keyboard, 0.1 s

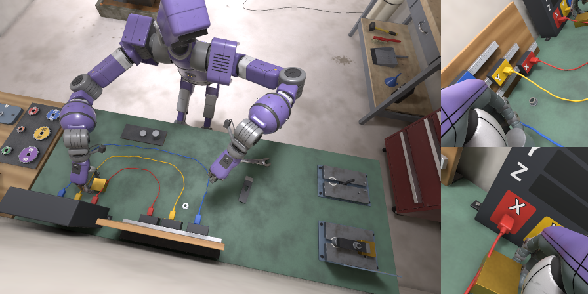R -503 854 211, 0 100 0, -26 0 -96, 34, tips 15 29 123, 24 91 125, 6 65 124, -10 43 55. L 22 727 216, -1 100 0, 68 0 73, 23, tips 16 -28 124, 24 -67 125, 6 -66 125, -10 -43 56. Base. Camera 878, 4 91 40, 100 -4 0

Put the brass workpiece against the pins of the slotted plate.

R> r1 x13 index 0 1 0 L> x15
